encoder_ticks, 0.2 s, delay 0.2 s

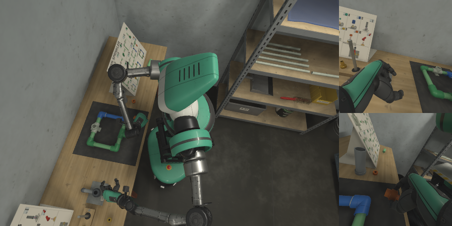R joints 100 10 -119 109 111 -104 -124, 275 -106 62, 11 -34 -93, -69 -70 18, 17, tips 16 24 124, 16 67 126, 7 45 62, -10 43 56, -22 42 51. L joints 53 87 -75 110 157 -16 -28, 475 255 100, 6 -77 -64, -100 -1 -8, 30, tips 15 -16 124, 15 -78 125, 7 -43 74, -10 -40 66, -21 -39 59. Torso joints 242. Base. Camera 259 442 1305, -14 -40 -90, -98 20 7
3189,2159,691,3293,3306,861,640,17,16,24,124,16,67,126,7,45,62,-10,43,56,-22,42,51,2657,3041,1200,3300,3839,1867,1724,30,15,-16,124,15,-78,125,7,-43,74,-10,-40,66,-21,-39,59,242,0,0,2048

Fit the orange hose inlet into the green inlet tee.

3115,1973,737,3100,3206,742,486,2,17,38,121,17,54,122,7,45,62,-11,43,56,-21,41,51,2657,3042,1200,3301,3838,1866,1725,30,15,-15,124,15,-78,125,7,-43,73,-10,-40,65,-21,-39,59,242,0,0,2048
